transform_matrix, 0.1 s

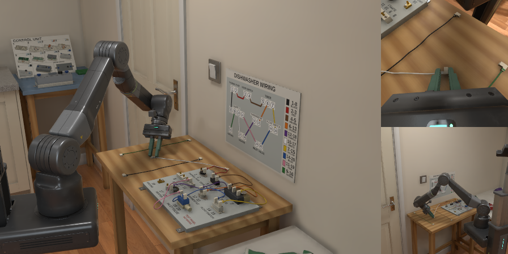R 405 345 16, -28 -57 -77, -90 44 0, 17. Base. Camera 215 -1306 723, 19 92 -34, 98 -21 -1
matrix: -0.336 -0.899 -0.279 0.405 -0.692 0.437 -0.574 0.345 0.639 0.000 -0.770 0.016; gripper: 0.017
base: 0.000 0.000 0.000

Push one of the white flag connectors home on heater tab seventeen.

matrix: -0.336 -0.899 -0.279 0.406 -0.692 0.437 -0.574 0.345 0.639 0.000 -0.770 0.022; gripper: 0.000
